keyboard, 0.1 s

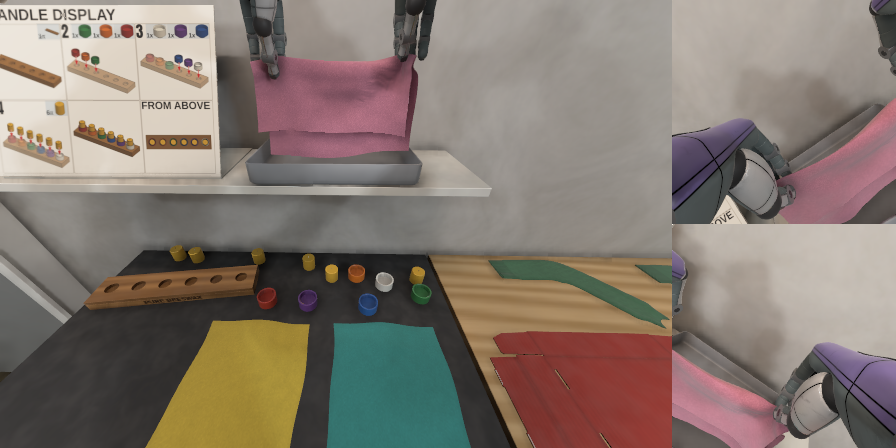R 95 -19 398, 0 99 15, 0 -15 99, 0, tips 16 44 122, 18 56 125, 4 48 125, -12 47 122. L -91 1 399, 0 99 14, -1 14 -99, 1, tips 16 -40 122, 21 -55 124, 4 -58 124, -13 -54 122. Base. Head 0 35. Camera 536, 0 57 82, 100 0 0

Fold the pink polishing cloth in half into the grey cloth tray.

R> f7 L> f7 x1
